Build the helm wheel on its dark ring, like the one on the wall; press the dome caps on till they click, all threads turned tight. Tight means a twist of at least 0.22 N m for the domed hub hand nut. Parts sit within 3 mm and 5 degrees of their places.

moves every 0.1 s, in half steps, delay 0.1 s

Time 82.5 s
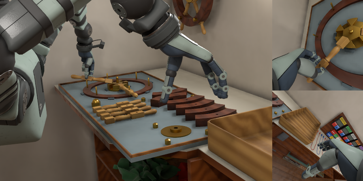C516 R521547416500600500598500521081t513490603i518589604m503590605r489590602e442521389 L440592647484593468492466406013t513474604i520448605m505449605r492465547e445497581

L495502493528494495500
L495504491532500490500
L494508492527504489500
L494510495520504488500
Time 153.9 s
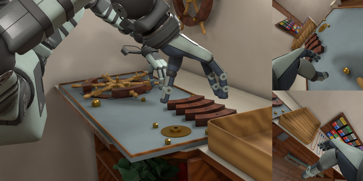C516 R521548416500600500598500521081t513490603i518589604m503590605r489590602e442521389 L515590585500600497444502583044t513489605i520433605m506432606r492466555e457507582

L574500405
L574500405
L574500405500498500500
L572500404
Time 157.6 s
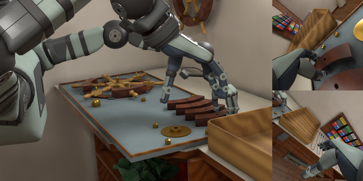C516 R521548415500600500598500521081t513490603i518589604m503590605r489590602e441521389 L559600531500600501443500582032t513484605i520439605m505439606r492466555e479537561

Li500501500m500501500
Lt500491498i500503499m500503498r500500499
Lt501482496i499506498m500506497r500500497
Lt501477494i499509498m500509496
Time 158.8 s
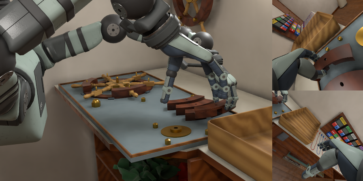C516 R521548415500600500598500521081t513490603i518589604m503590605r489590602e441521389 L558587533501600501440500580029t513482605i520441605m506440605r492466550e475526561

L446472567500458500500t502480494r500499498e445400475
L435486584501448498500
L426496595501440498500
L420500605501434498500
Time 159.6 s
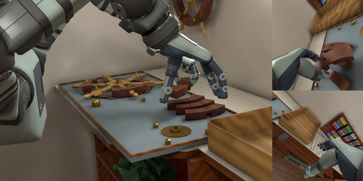C516 R521548416500600500598500521081t513490603i518589604m503590605r489590602e442521389 L530582569502600501401502511029t513482604i520441605m506440605r492464547e449495551

L418500604500434500500
L421500604501434498500
L421500604500434497500
L421498604498434499500
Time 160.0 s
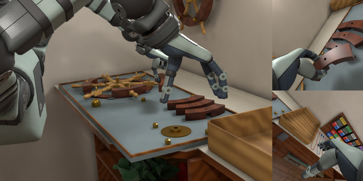C516 R521548415500600500598500521081t513490603i518589604m503590605r489590602e442521389 L513582590503600502407503463029t513482604i520441605m506440605r492464546e443491550

L421498604498434499500
L421500604498434499500e505502504
L421500604498434499500
L421500604500434497500
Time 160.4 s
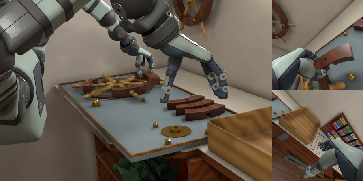C516 R521548416500600500598500521081t513490603i518589604m503590605r489590602e442521389 L497582612503600501435503424029t513482604i520441605m506440605r492464546e442491551

L420500605500432497500e521510525
L420500605498432499500e524514530
L421500604497434497500e524516543
L423500602498434496500e519514555
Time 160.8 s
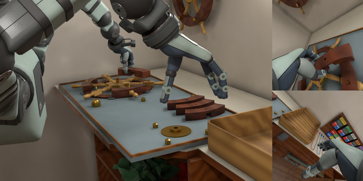C516 R521548415500600500598500521081t513490603i518589604m503590605r489590602e442521389 L481582633504600502478503402029t513482604i520441605m506440605r492464546e446493559

L421498604500434497500e516516565
L420500605498434499500e513522571
L421500604497434497500e511528577
L428510596497438497500
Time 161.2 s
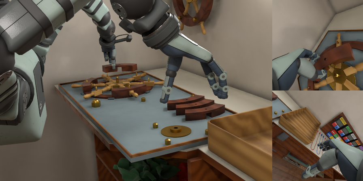C516 R521548416500600500598500521081t513490603i518589604m503590605r489590602e442521389 L464583655505600502526501404029t513482604i520441605m506440605r492464546e448497574

L436522582498446496500
L455532557500464497500
L478534526500484500500t503480495
L493524505
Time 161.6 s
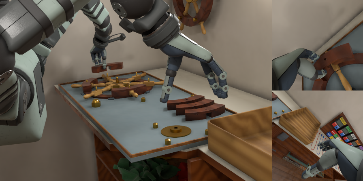C516 R521547416500600500598500521081t513490603i518589604m503590605r489590602e442521389 L453588670506600502557499418029t513482604i520441605m506440605r492464546e450503587

hold
L500500497501500498500
hold
hold
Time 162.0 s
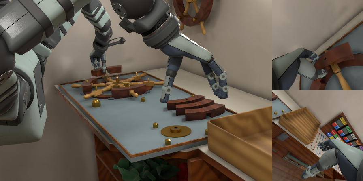C516 R521548416500600500598500521081t513490603i518589604m503590605r489590602e442521389 L453590670505600503557499418029t514482605i520441605m506440605r492464546e450504587

hold
hold
L498498499
L500498497
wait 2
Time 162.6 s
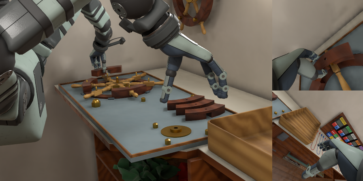C516 R521547416500600500598500521081t513490603i518589604m503590605r489590602e442521389 L453590669506600503557499418029t514482605i520441605m506440605r492464546e450504587

Lt500480494
hold
L497500500
L496504502501504498500
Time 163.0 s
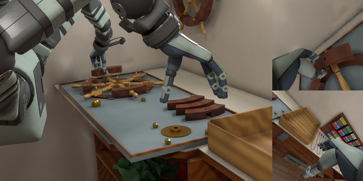C516 R521547416500600500598500521081t513490603i518589604m503590605r489590602e442521389 L453590669506600503557499418029t513482604i520441605m506440605r492464546e450504587

L495508503501506498500
L492508504501508498500
L493508502503506497500
L494508501
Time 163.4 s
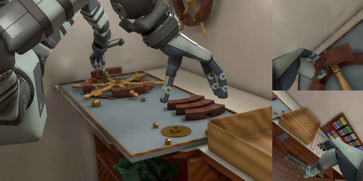C516 R521547416500600500598500521081t513490603i518589604m503590605r489590602e442521389 L452592670507600504553500415029t513482604i520441605m506440605r492464546e449504588

L498508496501500496500
L499506492
L498504490501500496500
L498504493
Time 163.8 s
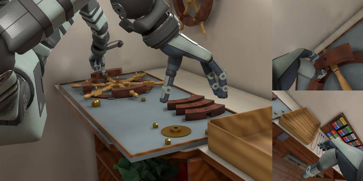C516 R521547416500600500598500521081t513490603i518589604m503590605r489590602e442521389 L452594669509599505553499415029t513482604i520441605m506440605r492464546e449503588

L500504497
L502504501
L503504503499500502500
L502504501498500506500
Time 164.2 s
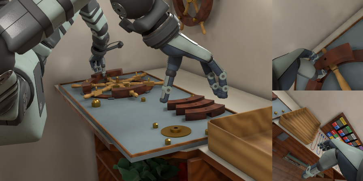C516 R521547416500600500598500521081t513490603i518589604m503590605r489590602e442521389 L453595669509599504553499415029t513482604i520441606m506440605r492464546e449504588

L500506500496500507500
L500510500496500507500
L497512500
L497510500500500503500
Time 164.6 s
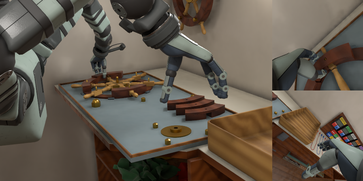C516 R521548416500600500598500521081t513490603i518589604m503590605r489590602e442521389 L453597669505600502553500415029t513482604i520441606m506440605r492464546e452506589

L496510499
L498508499
hold
hold
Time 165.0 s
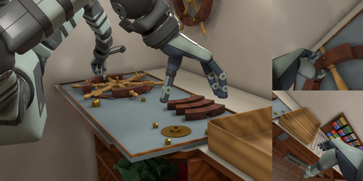C516 R521547416500600500598500521081t513490603i518589604m503590605r489590602e442521389 L453598669504600503553500415029t513482604i520441606m506440605r492464546e452507589

Lt501489498i499506499m499506499
L497504500t500499500i500501500m500501500
Lt500501500i500499500m500499500
L498502499
L500498500t500500499i500499500m500499500
L500494500t500501500i500499500m500499500
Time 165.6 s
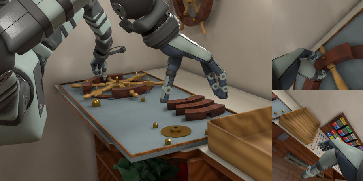C516 R521548416500600500598500521081t513490603i518589604m503590605r489590602e442521389 L453599669504600503553500415032t513484604i520439606m506439606r492464546e453507589

L499484502t500504500i500495500m500495500
L500470497500502500500t500506500i500493499m500494499r500501504
L507448485500510500500t500504500i500495499
L521436468500522500500i500498500m500498500r500501504
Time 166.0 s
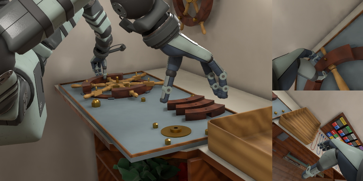C516 R521547416500600500598500521081t513490603i518589604m503590605r489590602e442521389 L453594668504600502552500415041t513488604i520434605m506434605r492465548e451504586

L542450444502540501500t499500500r500501505
L560476422503554503500
L569494411502562504500r500501504
L570500410500564503500
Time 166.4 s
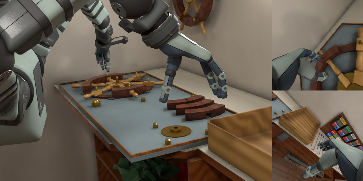C516 R521547416500600500598500521081t513490603i518589604m503590605r489590602e442521389 L464586656504600503523502403043t513489604i520433606m506433605r492466554e449497572

L569502411500564503500
L569502411502564501500e494488448
L569502411500564500500e493490455
L569502411499566502500
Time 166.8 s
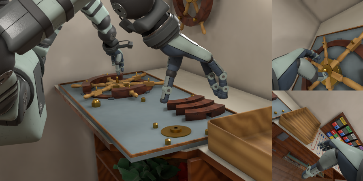C516 R521547416500600500598500521081t513490603i518589604m503590605r489590602e442521389 L479586637503600503477503403043t512489604i520433606m506433605r492466555e447494560

L567502413500564503500
L569502411500564503500
L570502413500564500500
L570502413500564500500
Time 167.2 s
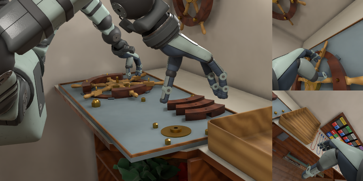C516 R521548415500600500598500521081t513490603i518589604m503590605r489590602e442521389 L494587618502600502435503424043t512489604i520433606m506433605r492466555e445492556

L567502413499564502500
L569500411499564502500
L567502413499564502500
L567502413500564500500
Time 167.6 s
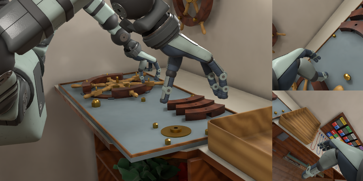C516 R521548415500600500598500521081t513490603i518589604m503590605r489590602e442521389 L509587599502600501408502462043t512489604i520433606m506433605r492466555e446493556

L567502413500564500500
L569500414500562500500
L569502411499562502500
L569502411499564502500
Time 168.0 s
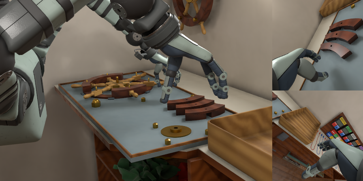C516 R521548415500600500598500521081t513490603i518589604m503590605r489590602e442521389 L524587581501600501400501507043t512489604i520433606m506433605r492466555e452497558

L569502411499564502500
L567500413499564502500
L567500413500564500500
L567502413498562499500
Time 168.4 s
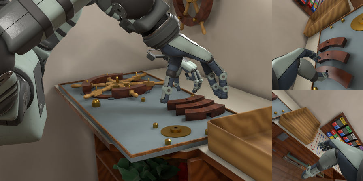C516 R521548415500600500598500521081t513490603i518589604m503590605r489590602e441521389 L539588562500600501414500552043t512489604i520433606m506433605r492466555e463507562

L562508419497558500500
L552516434498548499500
L533524460498530499500
L515524482498514499500
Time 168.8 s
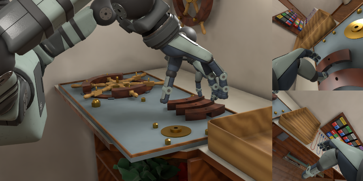C516 R521548415500600500598500521081t513490603i518589604m503590605r489590602e441521389 L552591546500600500440500580043t512488604i520433606m506433605r492466555e474526566

L503514497
hold
hold
hold
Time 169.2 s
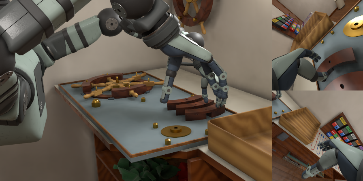C516 R521547415500600500598500521081t513490603i518589604m503590605r489590602e441521389 L553594545500600500443500582043t512488604i520433606m506433605r492466555e475528567

hold
hold
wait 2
L496498502
hold
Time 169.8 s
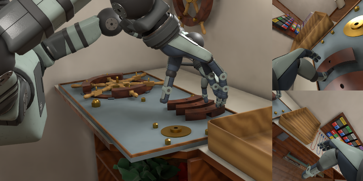C516 R521548415500600500598500521081t513490603i518589604m503590605r489590602e441521389 L553594545500600500443500582043t512488604i520433606m506433605r492466555e475528567

hold
L495506503
L495512503501502498500
L496520502
L496522502500500500500
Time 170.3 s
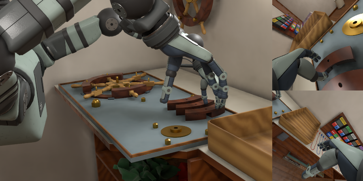C516 R521548415500600500598500521081t513490603i518589604m503590605r489590602e441521389 L552596545501600500444500583043t512488604i520433606m506433605r492466555e475529566

L496520502
L496514502
L497508500
hold
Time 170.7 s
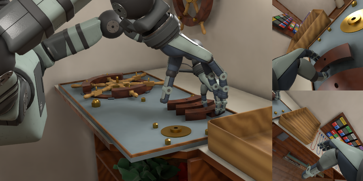C516 R521548415500600500598500521081t513490603i518589604m503590605r489590602e441521389 L552600545500600500443500582043t512488604i520433606m506433605r492466555e476530566

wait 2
Lt500496500i500504500m500504500
Lt500495500i500505500m500505500
Li500505500m500505500
Lt500496500i500506500m500505500
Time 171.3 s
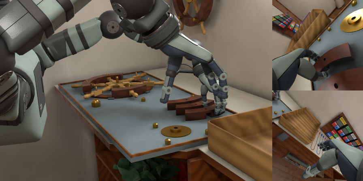C516 R521548415500600500598500521081t513490603i518589604m503590605r489590602e441521389 L552600545500600500443500582036t512485604i520437606m506436605r492466555e476530566

Lt500496500i500506500m500505500
Li500506500m500505500
Li500502499m500502499
Lt501488498i499505498m499504498r500500498
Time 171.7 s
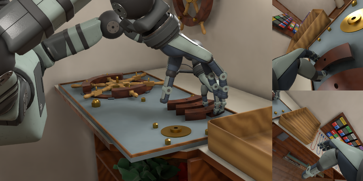C516 R521548415500600500598500521081t513490603i518589604m503590605r489590602e441521389 L552600545500600500443500582031t512484605i520441606m506440606r492466555e476530566

Lt502481495i499508497m499507497
Lt502479495i499509498m499508497r500500497
L496498502i499511498m500510497
L496494502r500500498
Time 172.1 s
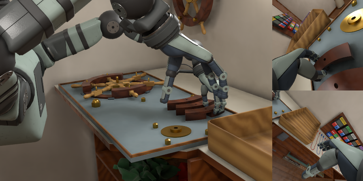C516 R521548415500600500598500521081t513490603i518589604m503590605r489590602e441521389 L552600545500600500443500582029t513482604i520441605m505440605r492466553e476530566

L496484502r500500498
L496472502r500500498
L496450505500498500500
L494424510500496500500r500500498
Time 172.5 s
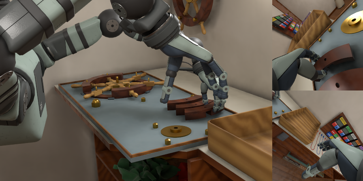C516 R521548415500600500598500521081t513490603i518589604m503590605r489590602e441521389 L552596545500600500443500582029t513482604i520442606m505441605r492466550e475527567

L479422535500484500500
L460444573498468499500
L445470603498454499500r500499498
L441488615498448499500
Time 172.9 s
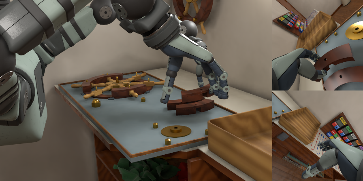C516 R521548415500600500598500521081t513490603i518589604m503590605r489590602e441521389 L547583555501600500431501572029t513482604i520442606m505441605r492466549e466512568

L441498615498446499500
L441502615500448500500e462458502
L441500615500448500500r499499500
L442500613498448499500
